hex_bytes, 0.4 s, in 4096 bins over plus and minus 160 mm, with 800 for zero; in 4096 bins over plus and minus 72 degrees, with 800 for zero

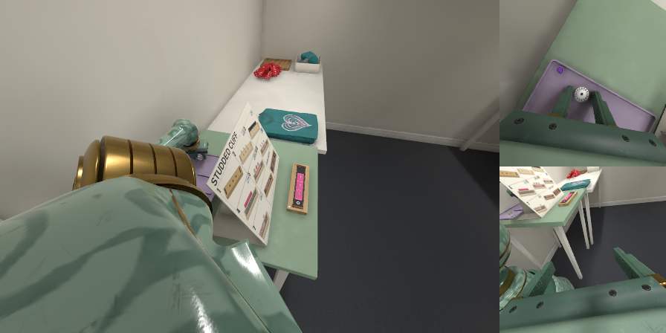R 287 499 -164, -4 42 91, 100 -3 6, 110. L -233 551 624, -1 92 39, 100 0 3, 37. Base. Head 60 45. Camera 570, 0 70 71, 100 0 0

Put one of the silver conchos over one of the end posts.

8008008008008008000007FC80080B800800800C83800800800800800
